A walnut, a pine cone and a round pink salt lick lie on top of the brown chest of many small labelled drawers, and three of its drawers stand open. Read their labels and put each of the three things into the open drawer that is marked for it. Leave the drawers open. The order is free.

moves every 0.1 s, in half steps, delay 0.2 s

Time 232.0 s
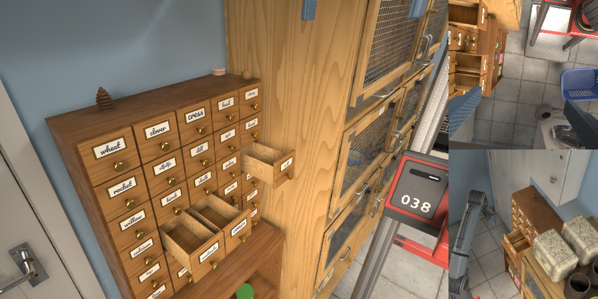C529 R543506347500600501571501430128e634488348

hold
R499502502500502500500
R496504502502506501500
R492510506503512505500
R489514509505520507497
R485518514506526508500
R480524514508530509500
R480526517508532509500
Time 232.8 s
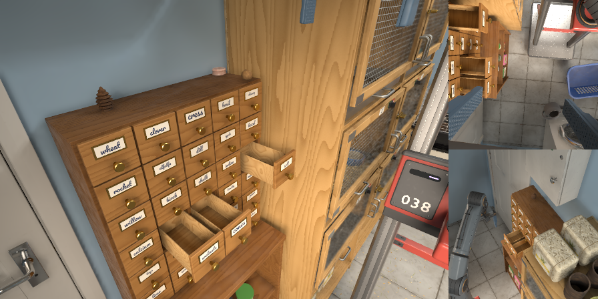C529 R541508349497600503564504423125e636488348

R480526517509532511497
R480524517509534511500
R481524518508534512500
R480526520508532512500
R481526518509534511497
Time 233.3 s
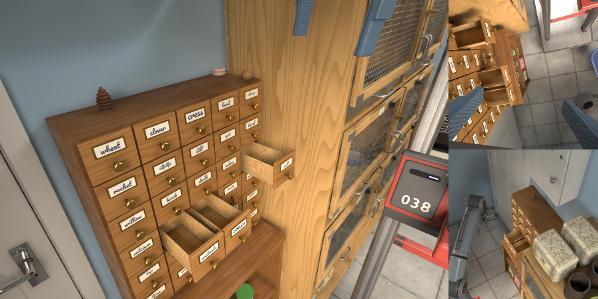C529 R535515354489599514534516407122e640488348

R481524516509534511500
R480524517508532509500
R481524518508532509500
R481526518509534511496
R484526518509534511500
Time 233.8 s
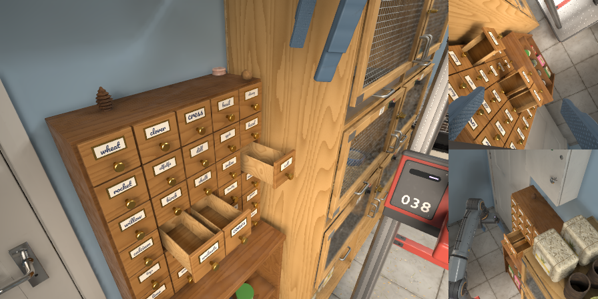C529 R531521358485596524505525403119e640488348

R481524518508534512500
R481524518508534512500
R483524517509532511497
R484524518508532509500
R484524518508534509500
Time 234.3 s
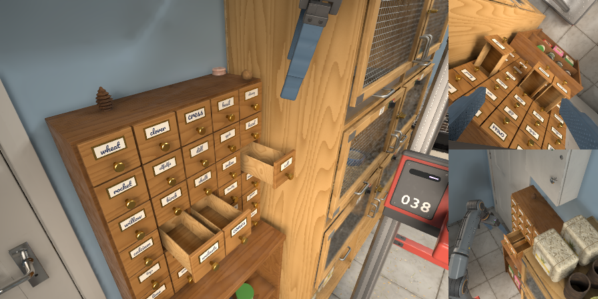C529 R525528363485592536471531409115e638488348

R484524518509532511500
R484524515509530511500
R488518514506526508500
R491514511503518505500
R495508506503512505500
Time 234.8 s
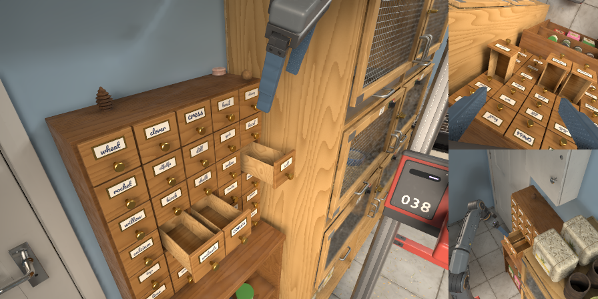C529 R521535368489587547442533425112e633488347

R497504503503508503500
R497504500502504501500
hold
R502500501500500500500
R500500500
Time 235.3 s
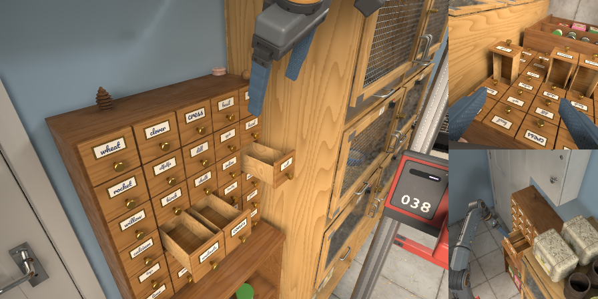C529 R519538369492586551433533433112e630488347

R500500500500500500496
R501500508500502500500
R499498526500504503491
R496498547499508507500
R498498567499512510494
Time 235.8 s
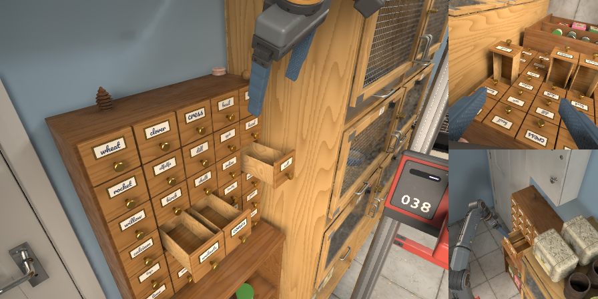C529 R520538370492586551433533434112e630488347

R496498584502514513500
R496498597502516513495
R495498601501518514500
R493498603503518515494
R496496602503518515500
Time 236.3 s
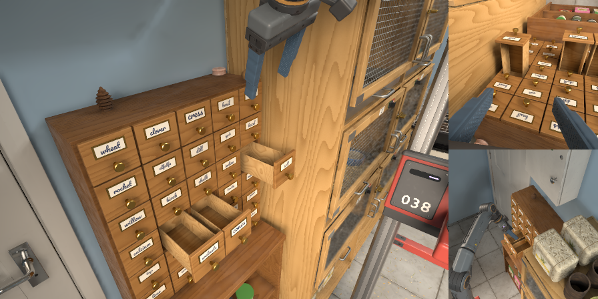C529 R519537389490585552423526442092e631488348

R495496604503518515494
R495498604504518514500
R496496602504518514494
R495498601503518515500
R491500598503516515496
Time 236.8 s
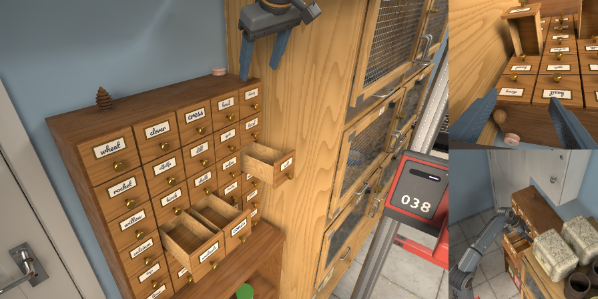C529 R517537420487583555410514458074e626488352

R491504593502516513500
R489508586502514513500
R491510569502512510500
R491508547502510507500
R492506528
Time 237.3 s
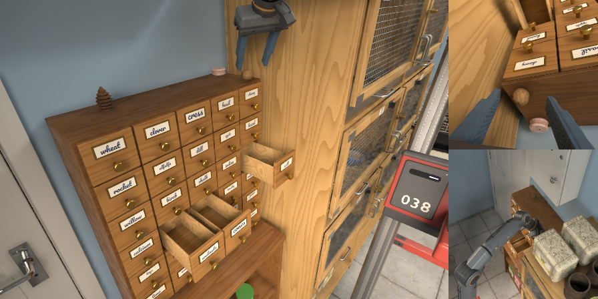C529 R514538444486581557404503471070e619490357

R498502511503502503497
hold
R500498497
hold
hold
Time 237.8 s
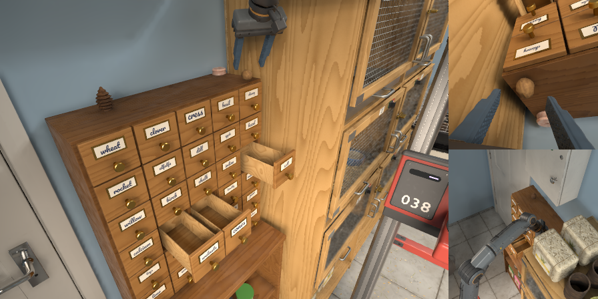C529 R513539451485580558403500476070e616491360

hold
R499512504
R498524511
R496532517
R496534517
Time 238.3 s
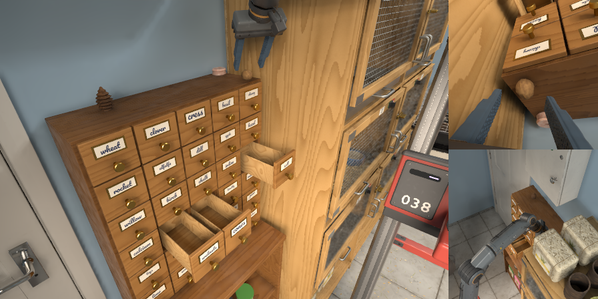C529 R513540451485580558403500475067e616491360

R497528516
R498518511
hold
hold
R501500498
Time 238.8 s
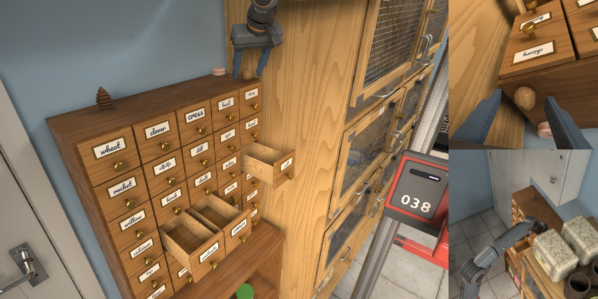C529 R512548455485580558403500475067e614491362

hold
R500500500500500500460
R500500500500500500460
R500500500500500500460
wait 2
R500500500500500500460
R500500500500500500468
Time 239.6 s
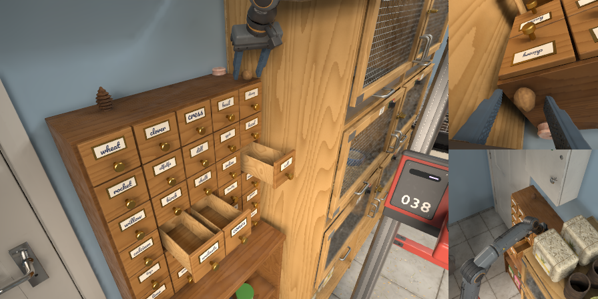C529 R512548455485580558403500475053e614491362

hold
hold
hold
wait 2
R501486498500494497500
R501470496501488496500
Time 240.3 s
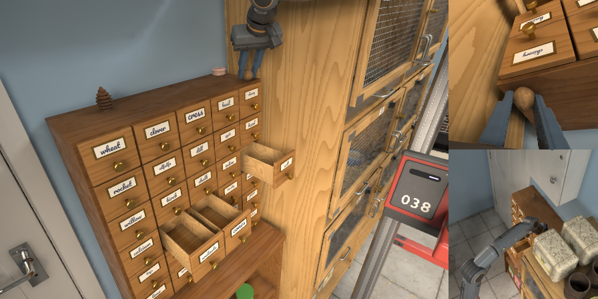C529 R512548455485580558403500475031e614491362

R502454486504482493500
R502448473504478490500
R506460444503472487500
R508480420506468484500
R510492403506466484500
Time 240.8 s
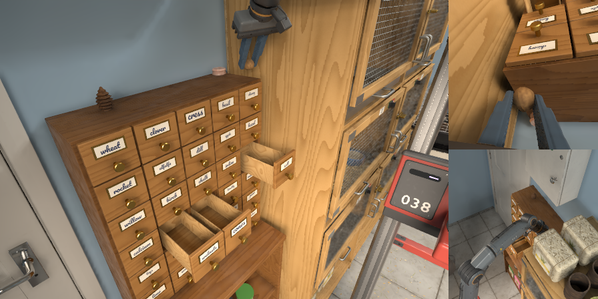C529 R512538451482580558408507461031e617491360

R508500399506466484500
R507506400503466484500
R502512406503466484500
R495522414503468484500
R487530417503466484500
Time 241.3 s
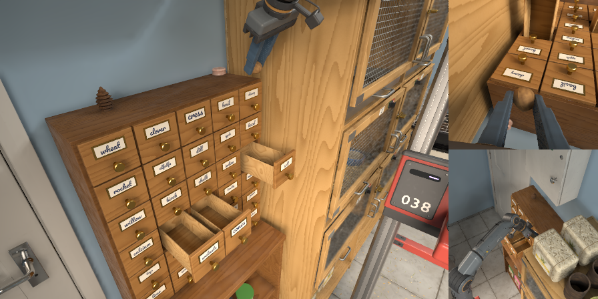C529 R515537425475579556427523435031e631488351

R479540426503466484500
R473550434506466484500
R465562440506466484500
R459570446505466485500
R455574451505466485500
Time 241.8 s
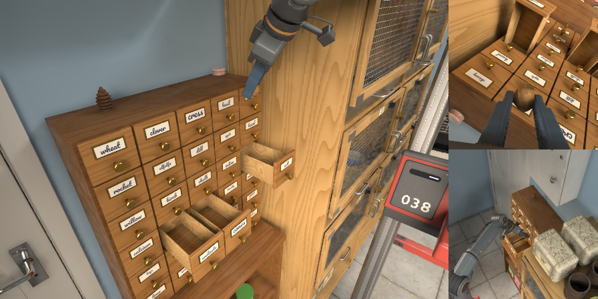C529 R510548404471580552455537418031e635488348

R453576451505466485500
R451578452503466484500
R453578454505466485500
R453580454505466485500
R454578452505466485500
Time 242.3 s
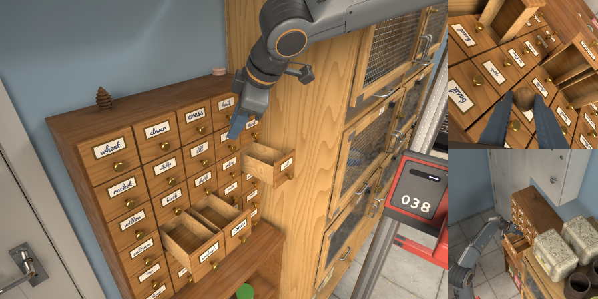C529 R498569390467583546489545411031e625488349

R451578452505466485500
R453578451505466485500
R454578452505466485500
R454578455505466485500
R453580457505466485500
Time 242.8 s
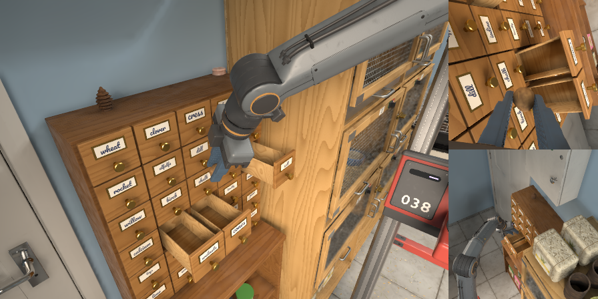C529 R485590377466585540524549416031e610492348

R454580458505466485500
R459576467505468485500
R465570480503472487500
R474554491502478491500
R484538500502484494500
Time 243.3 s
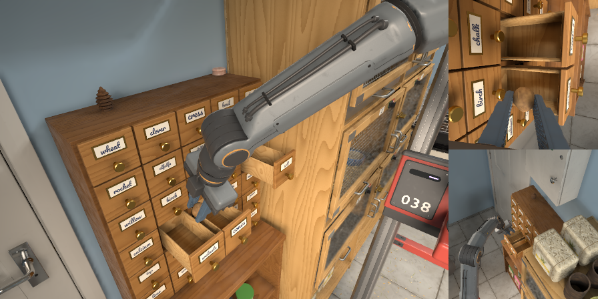C529 R473612366467588534555547431031e591499346

R493518502
R496506502500498500500
hold
hold
R499514502
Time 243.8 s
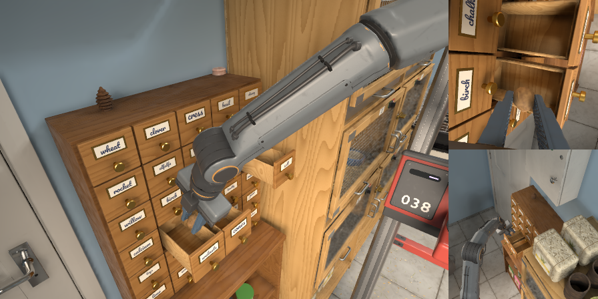C529 R470619366467589532563545438031e584502347

R493532505
R487548509
R483556514500498500500
R479560519
R479560521
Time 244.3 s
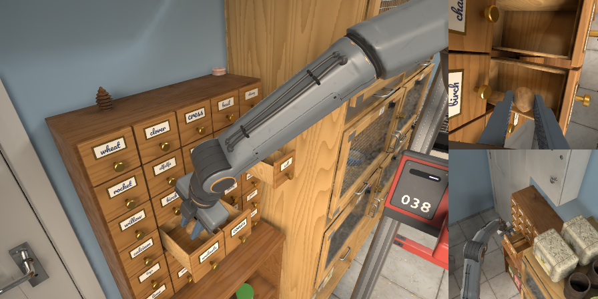C529 R468627367468589532564545438031e581505347

R480556520
R481550518
R485540514
R491528511
R496514505
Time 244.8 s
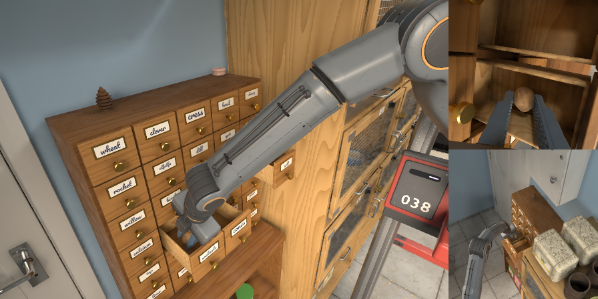C529 R462642372468589531564545438031e570513349

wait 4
R500500500500500500510
R500500500500500500508
hold
hold
hold
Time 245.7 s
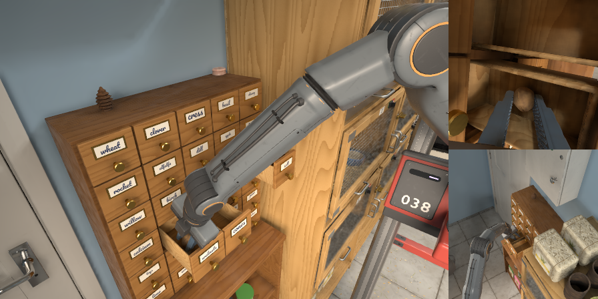C529 R462645373467589531564545438038e567515350

hold
hold
hold
hold
hold
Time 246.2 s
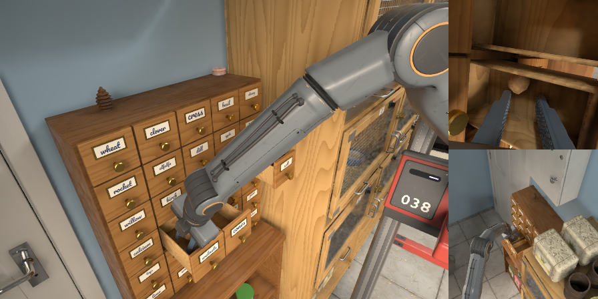C529 R462645373467589531564545438039e567515350

hold
R504486495
R510468488
R519448482
R525436477
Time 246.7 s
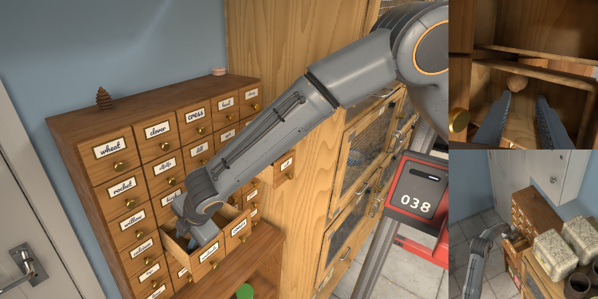C529 R462643373467589531564545438039e568515350

R528426474500502500500
R528420471499502502503
R525414471496508505500
R524408476491514508504
R514402483488518511500
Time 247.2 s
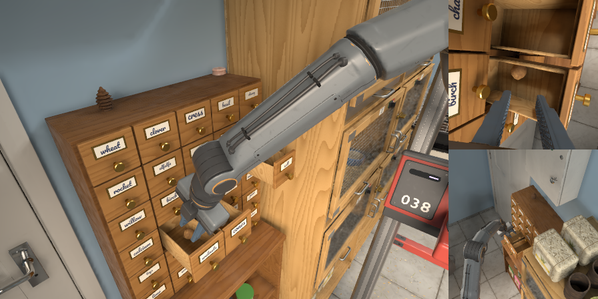C529 R469624366466589531562546437039e581505347

R504398490487518512506
R497398495487518512500
R496394499488520514500
R493396499488520514500
R492396501487520512504
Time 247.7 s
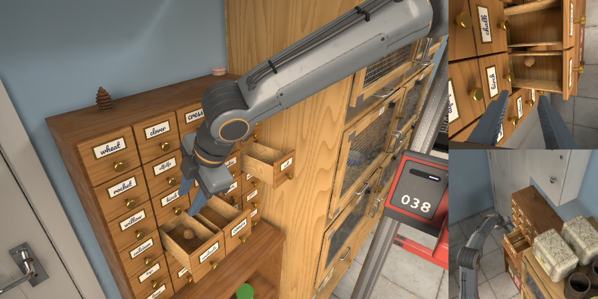C529 R471596363461588527545544422046e596496347

R492396503487520512500
R492396501488520514500
R492394501488520514500
R492396501488518514505
R490396502488518514500
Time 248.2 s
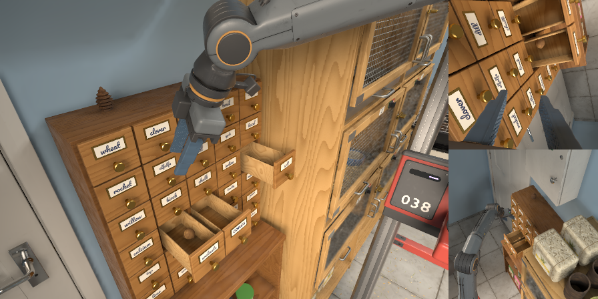C529 R469567363455586525524538411050e605493347

R488396505488520514500
R477402514487522515500
R468410525486524517505
R452428540484524518500
R436448556484524518503
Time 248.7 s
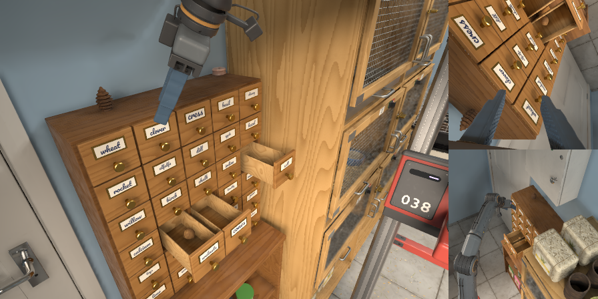C529 R465539365449583524501528404060e606493348

R425474565486524517500
R423494568487522515500
R423506568487520515500
R422508565490518515503
R425510556491516513500
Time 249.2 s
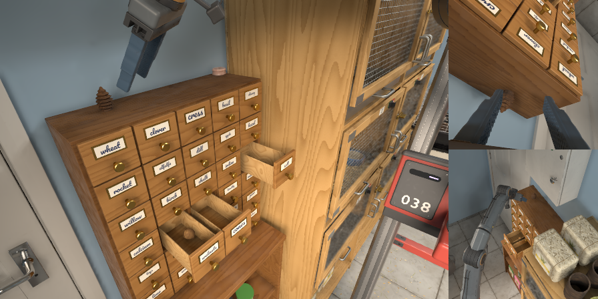C529 R446530381443578524477512404063e591499353

R431512546491516513500
R447512534494512510500
R463508518496508507500
R481504510
hold
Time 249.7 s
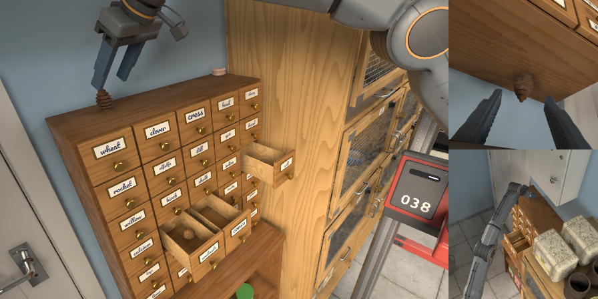C529 R429533393438575525463501407066e573511359

hold
hold
R493512502
R488522505
R482534508
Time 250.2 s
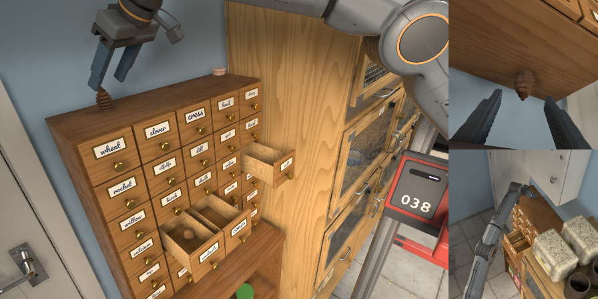C529 R427534394438574526462500407066e571513360

R482534508
R481536510
R481536510
R485528508
R490516502
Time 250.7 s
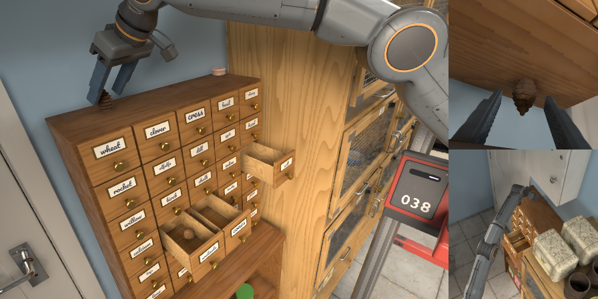C529 R422544397438574526462500407066e567517361

R497508500
hold
R500500500
hold
R500500500500502500460
R500500500500502500460
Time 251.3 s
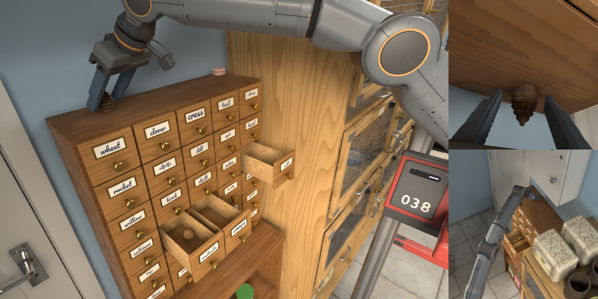C529 R420546397438574526462500407066e566518361

R500500500500500500460
hold
hold
R500500500500500500460
R500500500500500500469
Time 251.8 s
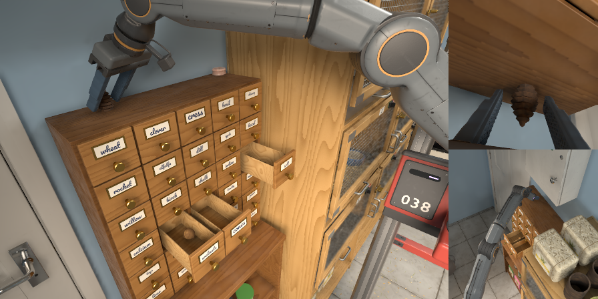C529 R420546397438574526461500408052e566518361

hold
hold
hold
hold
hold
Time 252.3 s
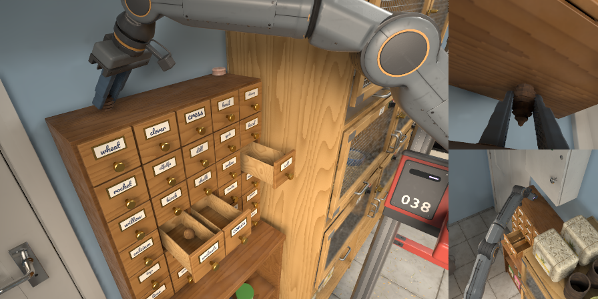C529 R420546397438574526461500408030e566518361

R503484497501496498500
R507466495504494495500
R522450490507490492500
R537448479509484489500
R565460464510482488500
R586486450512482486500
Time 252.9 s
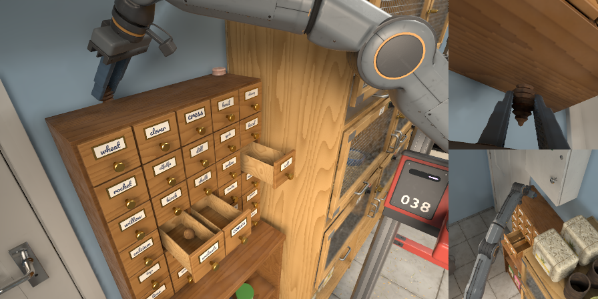C529 R423539396439575525467505406031e565519361

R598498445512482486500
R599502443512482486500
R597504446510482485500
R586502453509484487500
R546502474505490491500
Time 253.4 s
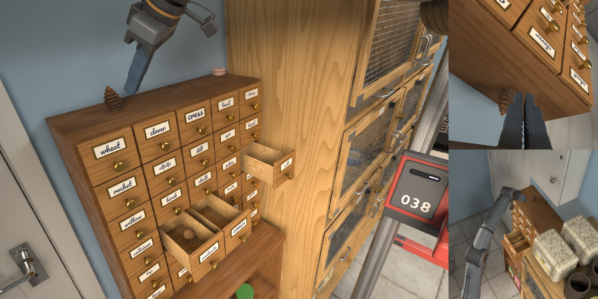C529 R447535382443579524486519403000e588501354

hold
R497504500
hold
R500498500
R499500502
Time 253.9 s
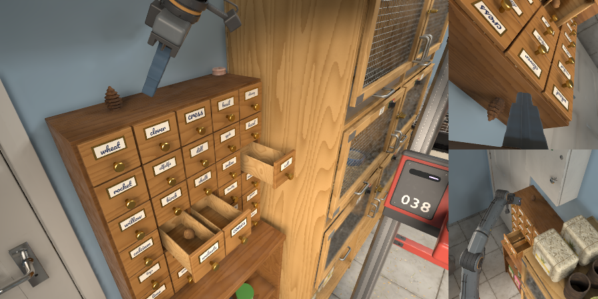C529 R456536377446581523493523403000e598496352

R496498505499502502510
R485494514496506505509
R471492525493512508525
R457488537491516511500
R446488544488520514540
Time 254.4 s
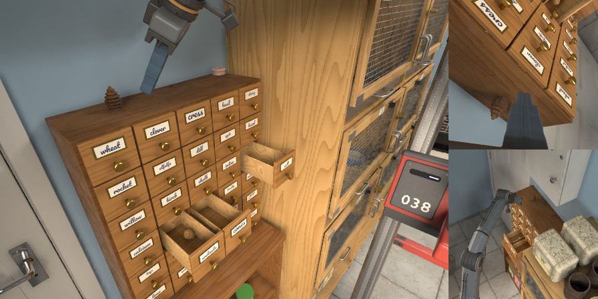C529 R454535380445580523489521403000e597496352

R441490547485522514537
R441494544485522514540
R443498538487520515528
R452502528491516513516
R465506520495512509500
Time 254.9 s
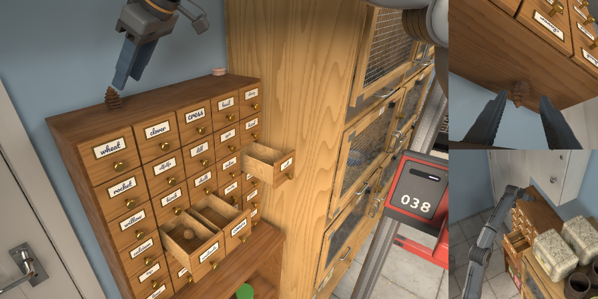C529 R439533391441577525469506405059e583504357

R478504510496508505500
hold
hold
hold
hold
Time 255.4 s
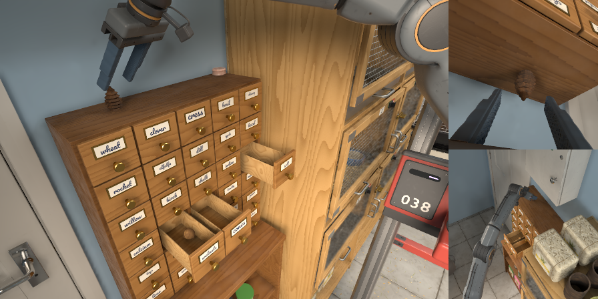C529 R432534395439575526461500408067e576509359

R495510503
R488522505
R482534508
R482536508
R481538507
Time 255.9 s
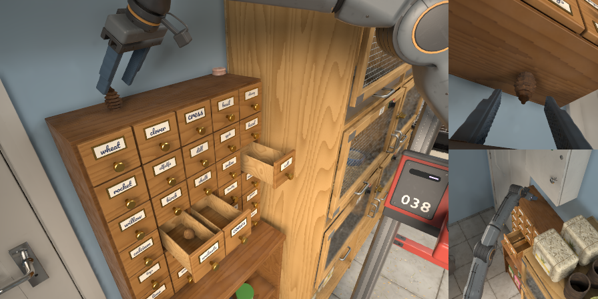C529 R430537395439575526461500408067e575510360

R481536507
R486528507
R492516503
R497508500
hold
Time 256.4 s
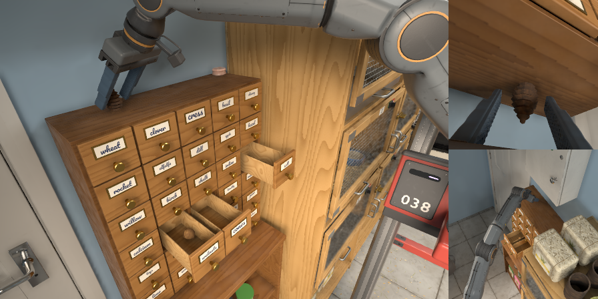C529 R426546397439575526461500408067e571513361

hold
hold
R500500500500500500460
R500500500500500500460
R500500500500500500460
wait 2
R500498500502500501460
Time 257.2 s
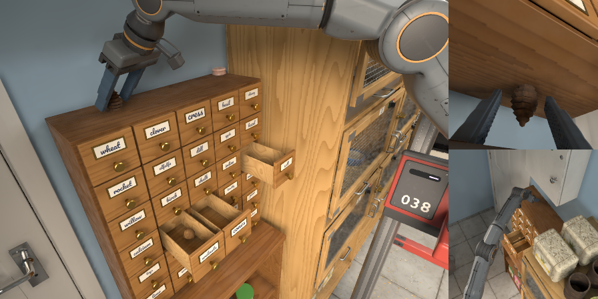C529 R426547397439575526461500408053e571513361

R500498500502500501468
hold
hold
hold
hold
